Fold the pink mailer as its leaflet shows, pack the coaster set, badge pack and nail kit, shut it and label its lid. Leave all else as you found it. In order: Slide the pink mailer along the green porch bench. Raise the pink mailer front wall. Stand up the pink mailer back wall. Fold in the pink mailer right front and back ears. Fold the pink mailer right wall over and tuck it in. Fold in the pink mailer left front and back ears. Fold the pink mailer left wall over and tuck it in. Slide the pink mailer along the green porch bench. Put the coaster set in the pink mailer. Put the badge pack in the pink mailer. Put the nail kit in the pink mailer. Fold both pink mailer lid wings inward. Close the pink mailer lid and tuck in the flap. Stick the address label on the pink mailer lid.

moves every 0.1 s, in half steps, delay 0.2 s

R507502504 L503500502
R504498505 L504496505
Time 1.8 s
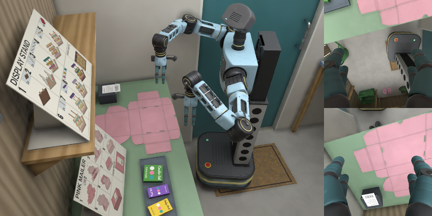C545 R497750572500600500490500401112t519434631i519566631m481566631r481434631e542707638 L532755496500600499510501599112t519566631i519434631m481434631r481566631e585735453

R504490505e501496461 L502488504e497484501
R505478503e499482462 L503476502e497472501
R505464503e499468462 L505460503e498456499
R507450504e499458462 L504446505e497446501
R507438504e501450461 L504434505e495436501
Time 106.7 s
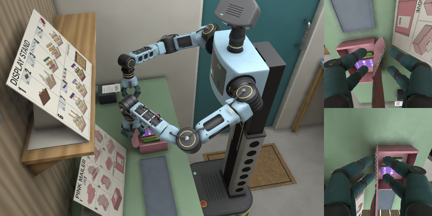C545 R455761535503599490598499518018t519483631i519517631m481517631r481483631e513715595 L462761470501599511400501499038t518527631i519473631m481473631r481527631e527712423

hold
Rt500505500i500495500m500495500r500505500 Lt500495500i500505500m500505500r500495500
hold
Rt500505500i500495500m500495500r500505500 Lt500495500i500505500m500505500r500494500
Rt500505500i500495500m500495500r500505500 Lt500495500i500505500m500505500r500494500
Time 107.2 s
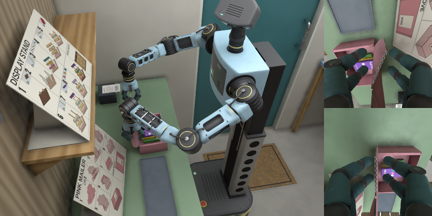C545 R455765535503599490598499518016t519484631i519516631m481516631r481484631e513716594 L462765471501599511400501500036t518526631i519474631m481474631r481526631e527713423

Rt500505500i500495500m500495500r500505500 Lt500495500i500505500m500505500r500495500
Rt500505500i500495500m500495500r500505500 Lt500495500i500505500m500505500r500495500
Rt500505500i500495500m500495500r500506500 Lt500495500i500505500m500505500r500495500
Rt500501499i500498499m500498499r500502499 Lt500495500i500505500m500503500r500495500
Rt500506497i500490495m500490495r500510495 Lt500494500i500505500m500500499r500495500
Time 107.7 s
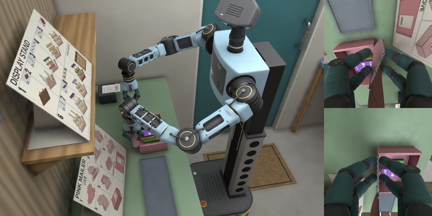C545 R455765535503599490598499518001t519492631i519509631m481509631r481491631e513716594 L462765471501599511400501500020t518518631i519482631m481481631r481518631e527713423

Rt500511494i500482490m500482490r500518490 Lt500494500i500505500r500495500
Rt500514492i500478487m500479487r500522487 Lt500494500i500505500r500495500
Ri500479488m500479488 Lt500494500i500505500r500495500
R504500505t500513493 Lt500500499i500505500r500495500
Rm500480489 Li500505500m500500501r500495500
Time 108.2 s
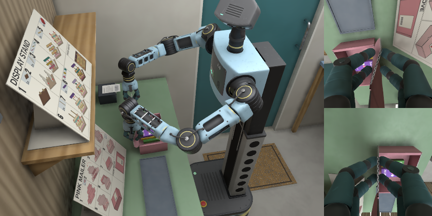C545 R455765535503599490598499518000t519494630i519507630m481507630r481493631e513716594 L462765471501599511400501500006t518510632i519488631m481481631r481511631e527713423

Lt500495498i500504498m500504499r500496498
Lt500488496i500511494m500513496r500489494
Lt500483493i500518490m500521491r500482489
Lt500484492i500521488m500521491r500483489
Lm500517492r500487492
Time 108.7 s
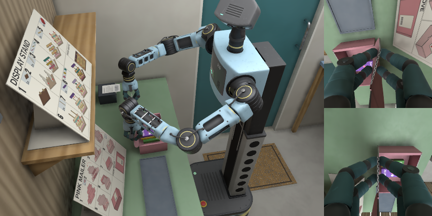C545 R455765535503599490598499518000t519494630i519507630m481506630r481493631e513716595 L462765471501599511400501500000t518507631i519492631m481483631r481503630e527713423

Lt500486493i500521488
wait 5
L512500503498490499500
L522500502498480499500
L529500502500472500500
R505500503500502500500 L531500500500470500500
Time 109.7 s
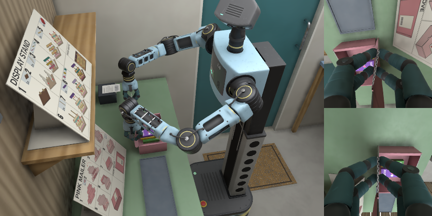C545 R455765535503599490598499518000t519494630i519507630m481506630r481493631e513716595 L462765471501599511400501499000t518506630i519492631m481486630r481500628e527713423

R506500501500510500500 L525500501500468500500
R508500502500522500500 L521500504500466500500
R512502503500534500500 L515500507500460500500
R515502502500544500500 L514500508500456500500
R518502501500548500500 L514500511500452500500
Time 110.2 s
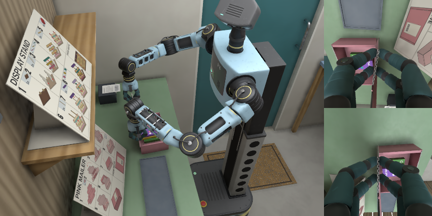C545 R456765535503599490599499514000t519494630i519507630m481507630r481493630e514716595 L467765471498599510402501478000t518506630i519492631m481486630r481500628e530716420

R517500499499550502500 L516500512500450500500
R517500499499552502500 L515500514500450500500
R518500497500552500500 L515500514501448498500
R518500497500552500500 L514498516500448500500i500522487m500515493
R516500496500552500500 L514498516500448500500
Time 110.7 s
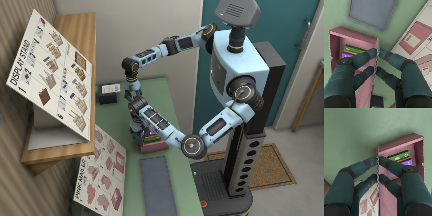C545 R458765535499600490598499482000t519493630i519507630m481507630r481493630e516718597 L469765471495599509415500448000t518506630i519492631m481486630r481500628e532718419

R516502496497552501500 L516500517500450500500
R519502495497552501500 L516500517502450501500
R519502495496552502500 L516502519501450503500
R520502494497552505500 L515502521500450507500
R521504492496550507500 L517502522502450508500
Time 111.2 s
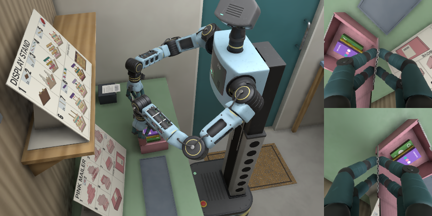C545 R461765534495600491586500448000t519493630i519507630m481506630r481493631e518720597 L472765473493600507439501421000t518506630i519493630m481487629r481501628e533721420

R521504492495550509500 L517502522501450510500
R522504490495550509500 L517504522501450510500
R522504490495550509500 L514504523501450510500t500487493m500514494r500486491
R522504490495550509500 L514504523501450510500
R522504490495550509500 L516504524501450510500
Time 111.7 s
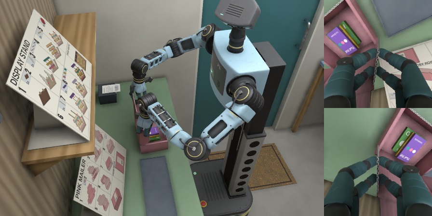C545 R464765533488599492562502422000t519493630i519507630m481506630r481493631e521723598 L474765476486599503470499404000t518506630i519493630m481487629r481501628e535724421

R527508491492548514500 L520506524502454515500
R532510494489544519500 L526510523503456523500
R538514495486540527500 L530514523503460530500
R542518497484536530500 L535516523501464533500m500512495r500485491
R542522500485530536500 L539522521499470537500
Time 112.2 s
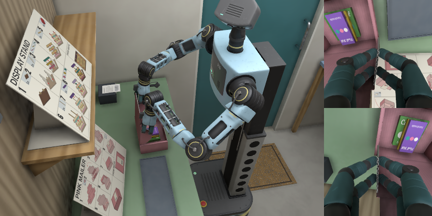C545 R468766531478597495532502405000t519493630i519507630m481506630r481492631e525727599 L477766479477597498504499400000t519506630i519493630m481488629r481502628e538729423

R542528500485522540500 L540526519498478541500
R544534505487512544500 L541534518494488545500
R542540507490502548500 L542538516492498549500
R543544510491496550500t500512494r500522487 L541542513489504549500
R543546510492494551500 L542544512486508550500
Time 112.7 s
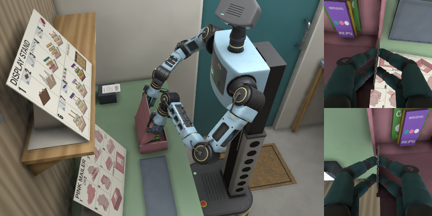C545 R475770530453588493512498401000t519493630i519507630m481506630r481492631e536730606 L484770481454588491525503403000t519506630i519493630m481487630r481502628e545735422

R540548510495492551500 L540546510484508549500e540510477
R538548511498490550500 L538548511483510548500
R533550511499488551500 L534550509481512547500
R532552510502488550500 L532552505479512546500
R527548509503490546500 L527548505478512540500t500488495r500483490
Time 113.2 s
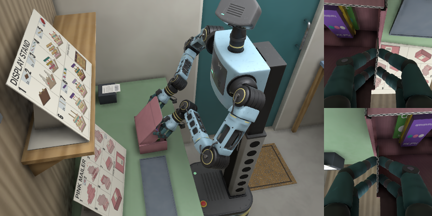C545 R482778532426567488515499401000t519493630i519506630m481506630r481493631e549730613 L491778483427566485522502402000t519505630i519492630m481488629r481502628e554739420

R524542507502490539500 L524542503482510534500
R517530506 L517528503487508522500
R511516505501496514500
hold
L503506502
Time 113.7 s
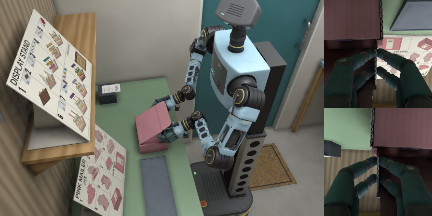C545 R485785533411543483521505402000t519493630i519507630m481506630r481492631e557733613 L495786483411543484516497401000t519503630i519490631m481489629r481503629e558742422

hold
Lt499491495i500526485m501510495
Lt500495498i500514494m500505498r500491495
Lt501500500i500499500m500501500r500499500
Lt500502500i500498500m500498500r500502500
Lt500504500i500496500m500496500r500504500
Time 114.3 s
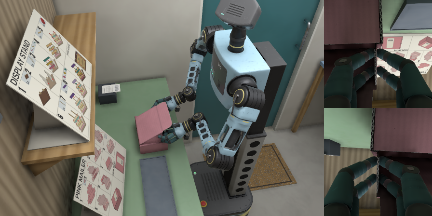C545 R486786533410540483521506402000t519494630i519507630m481506630r481492631e558733612 L495786483410540485515496401000t519503630i519489631m481489629r481504629e559742422

Lt500514500i500491499m500489500r500512500
Lt500515500i500489499m500487501r500515501
Lt500511501i500494500m500492501r500512502
Li500499500m500500501
hold
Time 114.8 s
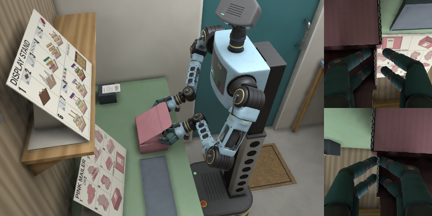C545 R486786533410541483521506402000t519494630i519507630m481506630r481492631e558733612 L495786483410541485515495401022t519517630i519479631m481478630r481516630e559742422

hold
L511496505
L525490508
L543484503498500499500t500512500i500488500m500489500r500512500
L554480493497502498500t500524500i500477500m500476500r500524500
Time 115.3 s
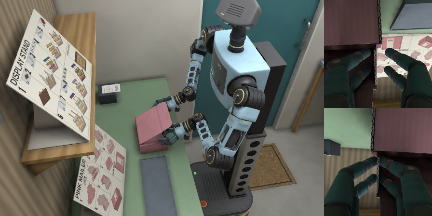C545 R486786533410541483521506402000t519494630i519507630m481506630r481492631e558733612 L496786483410541485515495401024t519520631i519480631m481480631r481520631e559742422

L558482465495506492500t500532500i500468500m500467500r500533500
L557486429489510487500e523450404
L540478414486518477500
L517458422479524466500
L493436442474530458500
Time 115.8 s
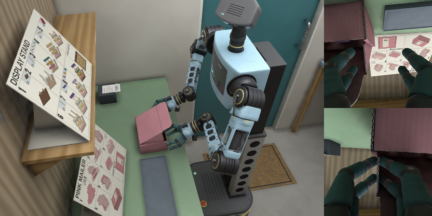C545 R486786533410541483521506402000t519494630i519507630m481506630r481492631e558733612 L506782476412545487510491401085t519551632i519450631m481450632r481550632e563740415

L478418463470536454500m500499500
L470410480469538451500i500499500
L470408491470540449500
L472414518470540449500
L480424553468542448500e404448524
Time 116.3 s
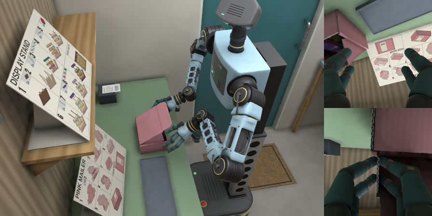C545 R486786533410541483521506403000t519494630i519507630m481506630r481492631e558733612 L504769466427568494483473405091t519553631i519447631m481446631r481554631e561724398

L485434587468542448500
L489442608468540448500
L490458618472536453500
L486478623479530461500
L484500626484524469500
